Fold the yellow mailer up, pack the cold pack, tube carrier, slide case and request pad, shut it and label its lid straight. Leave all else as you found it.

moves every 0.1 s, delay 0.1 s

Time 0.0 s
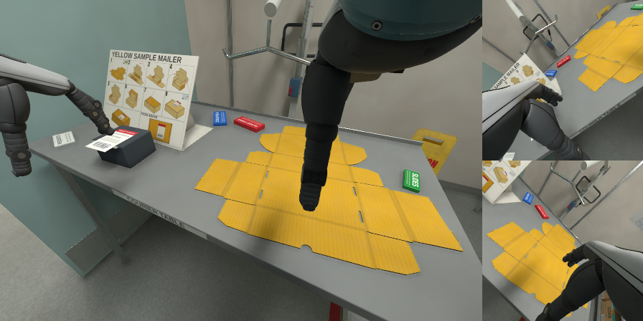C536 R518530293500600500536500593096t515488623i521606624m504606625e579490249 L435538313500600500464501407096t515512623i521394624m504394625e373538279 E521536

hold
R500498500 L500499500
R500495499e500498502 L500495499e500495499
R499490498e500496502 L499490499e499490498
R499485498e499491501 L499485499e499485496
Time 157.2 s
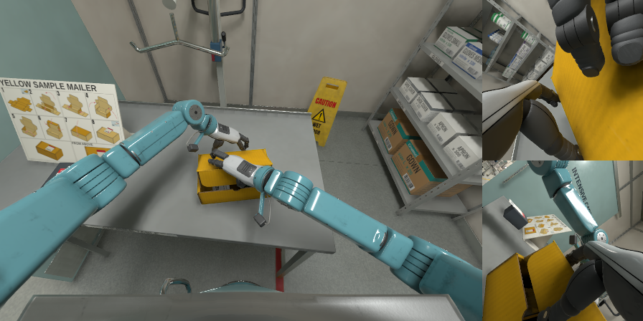C552 R488618331464582545428445543096t515493623i521603625m504606625e586603266 L489633365499599514401501485096t516510623i521397625m504396625e428580297 E500552

hold
Li502496498
Li502496498
Li502495497
Rt498501500
Li502495497
Li502495497
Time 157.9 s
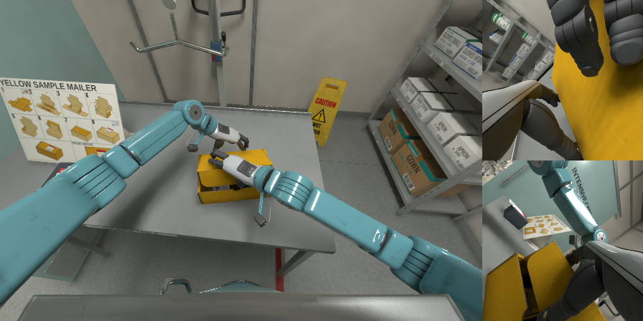C552 R488618331464582545428445543096t515493623i521603625m504606625e586603266 L489633365499599514401501485096t515510624i521395624m504396625e428580297 E500552

Lt501499500i502495497
Li502495497
hold
Rt499501500 Li503495497
Li503495497
Lt501501500i503495497
Li502495497
Li502495497
Rt498501500 Li502495497
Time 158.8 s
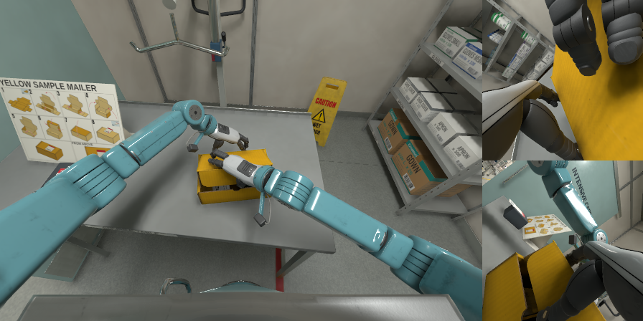C552 R488618331464582545428445543096t516492623i521603625m504606625e586603266 L489633365499599514401501485096t515510624i522394624m504396625e428580297 E500552

Lt501500499i502495497
Li502495497
Li502495497
Lt500501500i502495497
Rt497501500 Li502495497
Lt499500501i502495497
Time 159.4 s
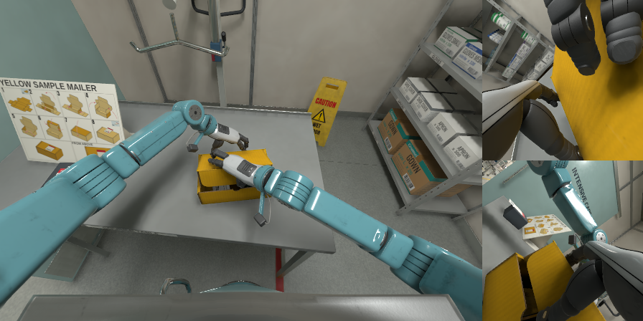C552 R488618331464582545428445543096t516492623i521603625m504606625e586603266 L489633365499599514401501485096t515510623i522394624m504396625e428580297 E500552

hold
Li501495497
hold
Lt501499500
Lt501499500i502496497
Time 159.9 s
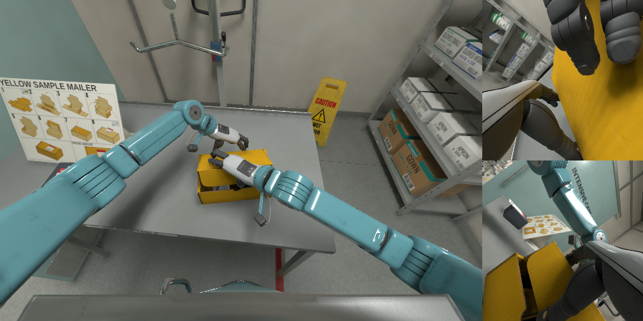C552 R488618331464582545428445543096t516492622i521603625m504606625e586603266 L489633365499599514401501485096t514510624i521393624m504396625e428580297 E500552

hold
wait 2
Lt501500499
hold
Lt501500499
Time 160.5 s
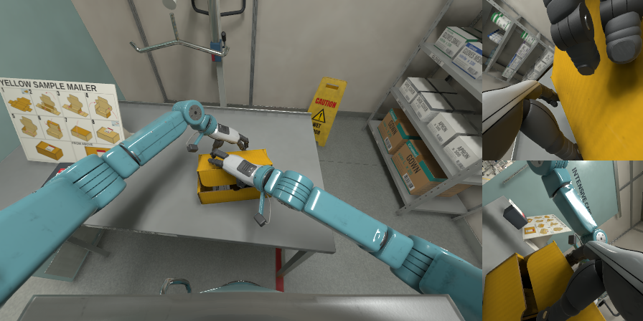C552 R488618331464582545428445543096t516492622i521603625m504606625e586603266 L489633365499599514401501485096t515508623i521394624m504396625e428580297 E500552

Lt501500500i502496498
Lt501501501i502496498
hold
Rt497501500 Lt500499500
Lt501497500
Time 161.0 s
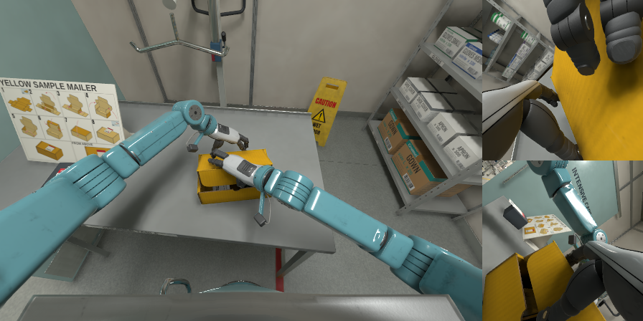C552 R488618331464582545428445543096t516492622i521603625m504606625e586603266 L489633365499599514401501485096t515510623i521394624m504396625e428580297 E500552

Lt501497500
Lt501497500
Lt501497501
hold
R500500501500500499500t496505502i500498501m500496500
R498502503497501495500t497504501i501500500m500498500
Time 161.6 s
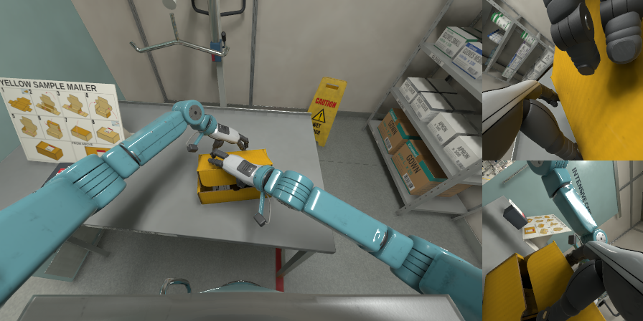C552 R488618331465582545428445543096t516492623i521603625m504605625e586603266 L489633365499599514401501485095t516505624i521394624m504396625e428580297 E500552

R497505505493502490500i500501500m500499500
R496507505490502487500t497503500 Lt501500500i502496498
R497507505490502487500
R498506503491502488500t498502500
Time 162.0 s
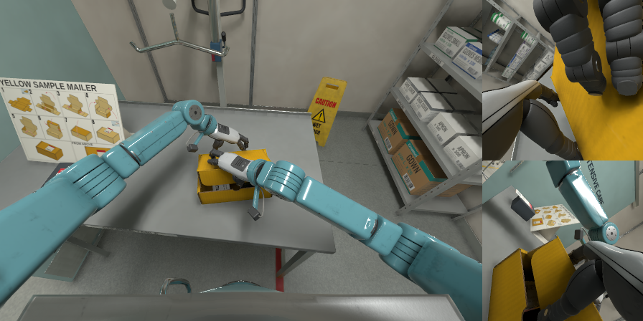C552 R487620333480591535422463551095t515494623i520605624m504604625e581600274 L489633365499599514401501485095t516505624i521394624m504396625e428580297 E500552

R498506501492502489500
R498507499493502491500i501498501
R499507497493502492500
R500507496492501492500i501497501
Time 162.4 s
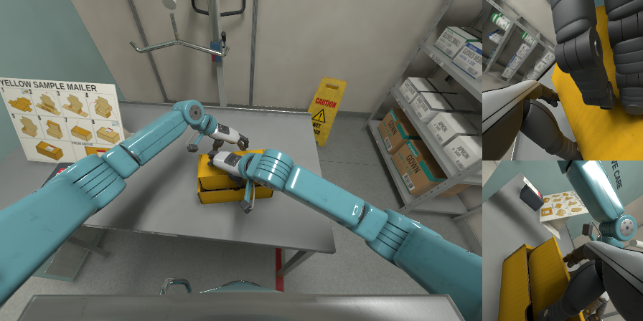C552 R487622332492596527421478557096t515494623i520605624m504604625e575598279 L489633365499599514401501485095t516505624i521394624m504396625e428580297 E500552

R500507495491501493500
R500507494490500494500t498503501
R500507494490500495500i502495502
R500507495490500497500
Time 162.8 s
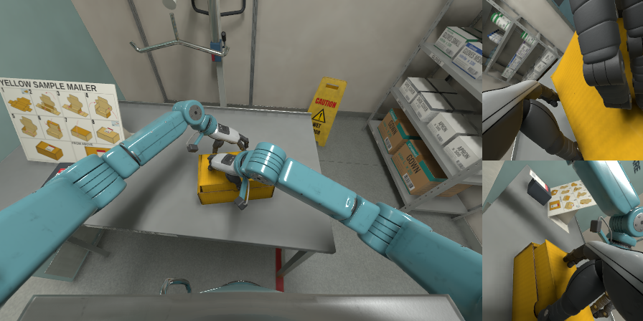C552 R488625329500599514420491559095t515495624i520606624m504604625e572597281 L489633364499599514401501485095t516505624i522394624m504396625e428580297 E500552

R500507496490499498500 Lt499504500
R500507496490499499500t500501500i501495502
R500508497491499499500e498496505 Lt499504499i500496497
R500506499494500499500t501496500e499496504 Li500496498
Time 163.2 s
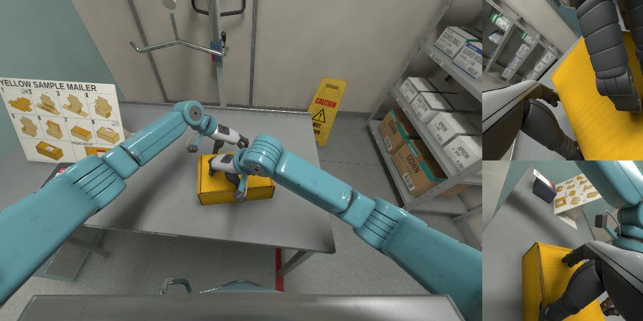C552 R488627328501600502420499560092t514496624i522601626m503606625e571596283 L489633364499599514401501485096t515510624i522394624m504396625e428580297 E500552

Rt501495500i500501500m502497501
R501503499t501495500i499503499
Ri499503499
hold
R500498499t500507501i500498500m500494501 L500497502
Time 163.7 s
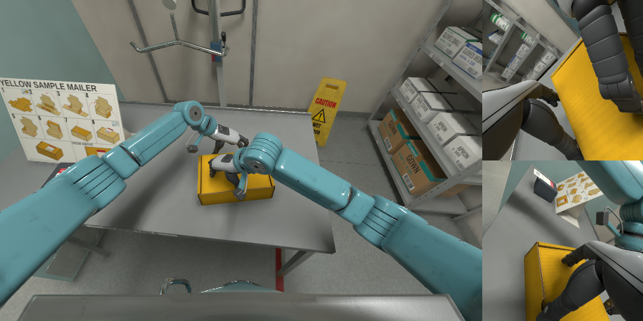C552 R488627328501600500420500560096t515490624i521602625m504606625e571595284 L489634364499599514401501485096t515510623i522394624m504396625e428580297 E500552

R500484499t500512501i500492500m500489500 L499489508
R500476499t500512500i500491500m500488500 L497478512500499500500t500494501i500503500m501505500
R500483500t500510500i500494499m500489500 L494467510501498499500t500488501i499510501m501510500
Rt500509499i500493499m500488500 L484466504502495497500t500487501i499512501m500512500
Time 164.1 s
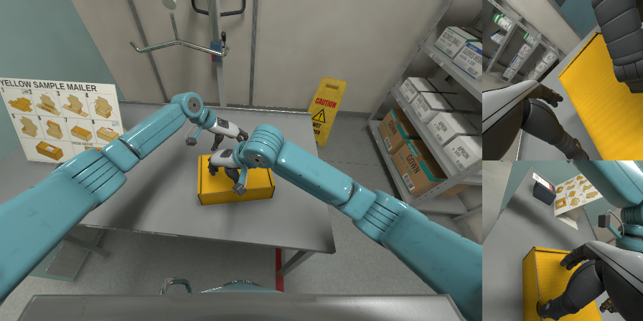C552 R488620328501600499420501560073t515504625i521592626m504593625e570593286 L487625368499599514401501484091t515506624i521399626m504401625e427576299 E500552

Rt500512500i500491500m500488500 L467478499504490493500i500509499m500512500
Rt500512500i500490500m500488500 L453492496505486491500i500510499m500512500
Rt500511500i500489500m500488500 L447497495506484489500t500498498i500511500m500512500
Ri500489500m500495500 L447498495506484488500t500493499i500513500m500512500
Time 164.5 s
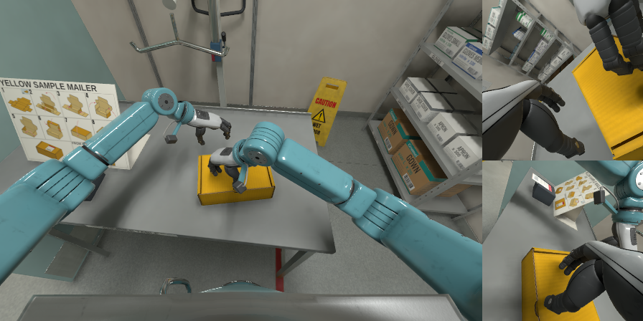C552 R488620328501600499420501560047t515517625i521581626m504577626e570593286 L471619367508597522407515467066t515495625i521414625m504416625e409581290 E500552

Rt500502500i500495500m500495500 L447499494506484489500t500490500i500513500m500512500
Rt500502500i500495500 L447499495506484489500t500489500i500512500m500512500
Rt500503499i500497499m500497499 L447499495506483489500t500489500i500512500m500510500e465503462
Rt499500500i500498500m500499500 L448499495506483489500t500490500i500505500m500505500
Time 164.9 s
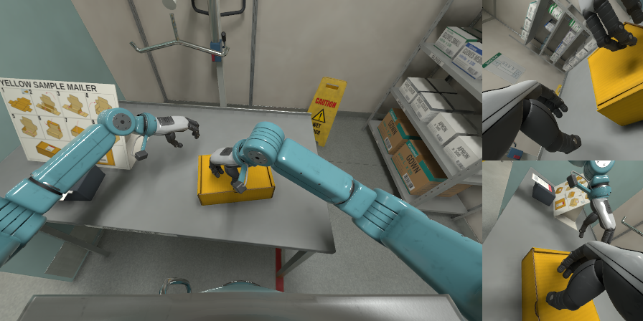C552 R488620328501600499420501560037t515521624i521573626m504573625e570593286 L449618365517593533421533448038t515483625i521429625m504431625e392584274 E500552

Rt500501500 L448498495506484489500t500490500i500505500m500503500
L448498494506484489500t500498500m500502500
L448499495506484489500t499500500i500501500m500501500
L448499495507484489500t500499500
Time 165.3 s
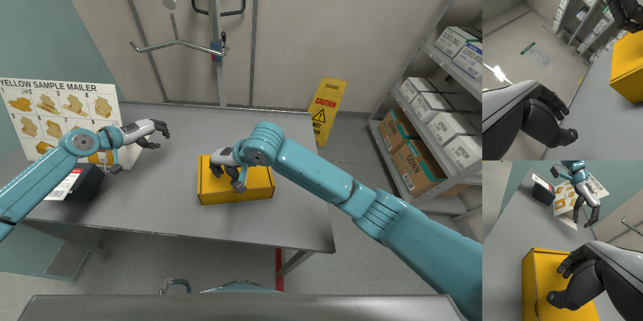C552 R488620328501600499420501560036t515522624i521572626m504572625e570593286 L427617364522586546442550436028t515477625i521434625m504434625e383584258 E500552

L448499495507483489500t500492498i500504499m500502499
L448499495506483489500t500498500i500501500m500499500
L449499495506484489500t500497500i500501500m500501500
L457500496505486491500t500494499i500503499m500502500
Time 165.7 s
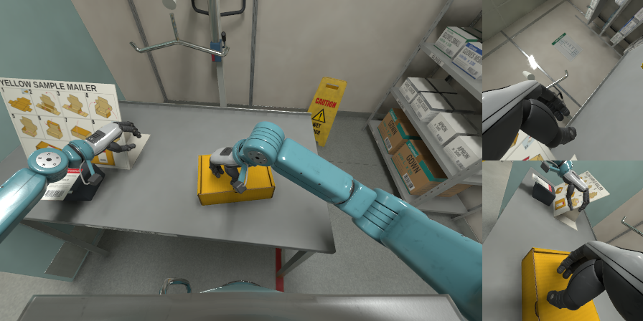C552 R488620328501600499420501560036t515522624i521572626m504572626e570593286 L405615362523577559467564430024t515473624i521435625m504434625e382588247 E500552

L476501497503492495500t500499500i500499500m500499500
Lm500499500
R500500500 Lt500503501
hold
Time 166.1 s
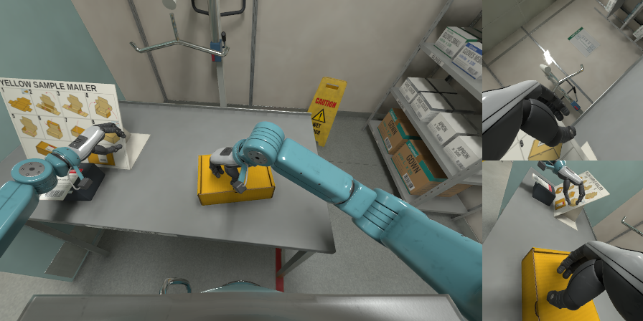C552 R488620328501600499420501560036t515522624i521572626m504572626e570593286 L399616361523574563475567430023t515472624i521434625m504434625e384591244 E500552

hold
B496501507
B488502522
B478503540
B471504553
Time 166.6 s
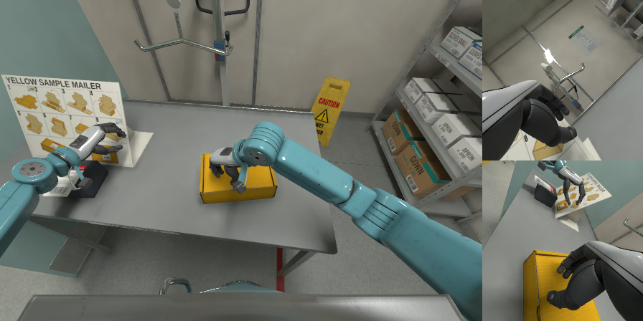C552 R488620327501600499420502560036t515522624i521572626m504572626e568593285 L399616361522575563475566430023t515473625i521434625m504434625e383590240 E500552

L499499498 B466505561
B466505563
B468504558
B474503548
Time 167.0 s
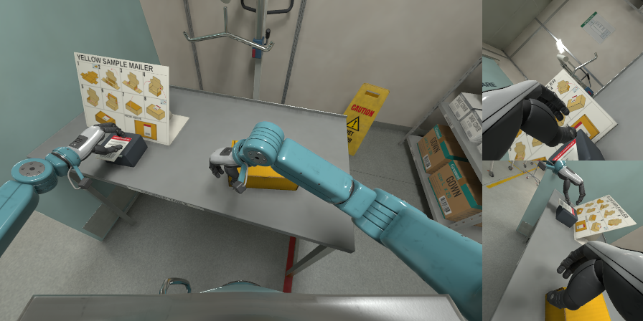C552 R488620328501600499420502560035t515522624i521572626m504572626e569593286 L399615362523574563475567430023t515473625i521434625m504434625e383591240 E500552

B482502533
B492501516
hold
hold
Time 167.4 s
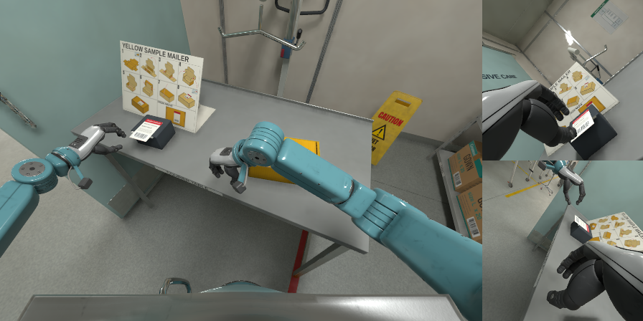C552 R488620328501600499420502560035t515522624i521572626m504572626e570593287 L399615362523574563475567430023t515473625i521434625m504434625e384591245 E500552

hold
hold
hold
hold
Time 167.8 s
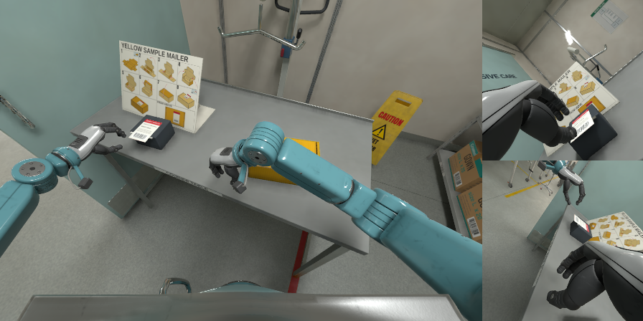C552 R488620328501600499420501560035t515522624i521572626m504572626e570593286 L399615362523574563475567430023t515473625i521434625m504434625e384591244 E500552

L499516512507499498500
L499532522514499496500
L503537526515499495500
L504529524512499496500
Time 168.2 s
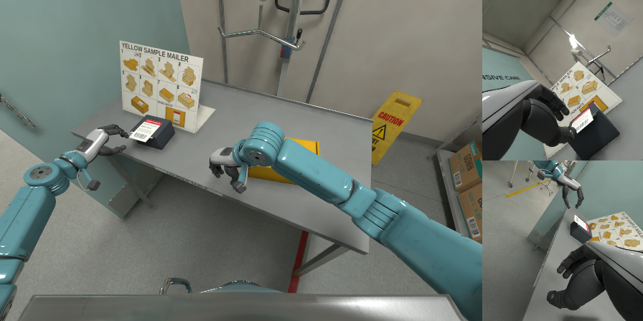C552 R488620328501600499420502560035t515522624i521572626m504572626e570593286 L398623368525565572479576438023t515473625i521434625m504434625e402602255 E500552

L505517520507499498500
L505508517503500499500
L505503516501500500500
L505502515
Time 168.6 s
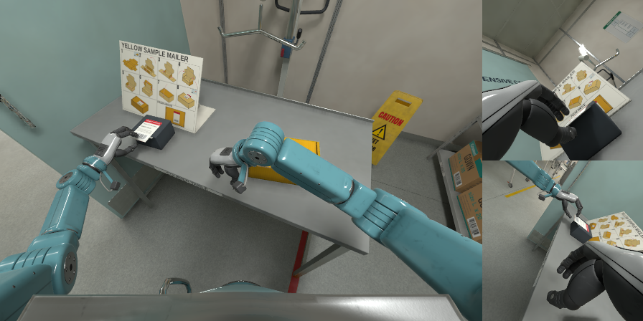C552 R488620328501600499420501560035t515522624i521572626m504572626e570593286 L400629376527557578482582446023t515473625i521434625m504434625e409601267 E500552

L503501509
L501500503
hold
Lt500496500i500502500m500502500
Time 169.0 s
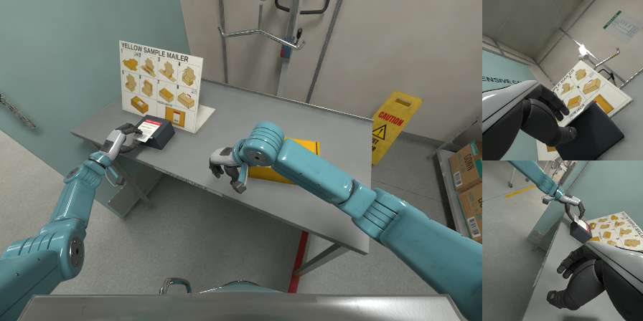C552 R488620328501600499420501560035t515522624i521572626m504572626e570593286 L402630379527557578482582446023t515473625i521434625m504434625e409600270 E500552

Lt500494500i500504500m500504500
Lt500494500m500504500
Lt500495500i500504500m500504500
Lt500495500i500504500m500504500
